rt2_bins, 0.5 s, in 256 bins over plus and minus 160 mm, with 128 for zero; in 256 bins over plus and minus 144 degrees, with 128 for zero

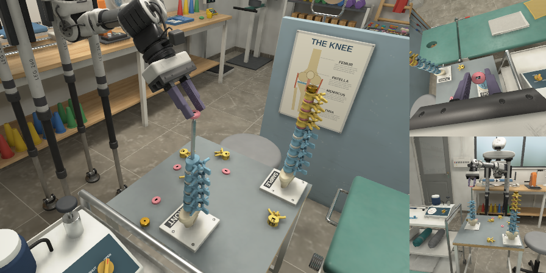R 970 -228 1113, 68 0 -73, -1 -100 0, 32. Base. Camera 1281 -673 1407, -44 70 -56, 83 56 5

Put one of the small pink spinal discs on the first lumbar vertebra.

0 128 128 101 128 128 128 193 128 128 128
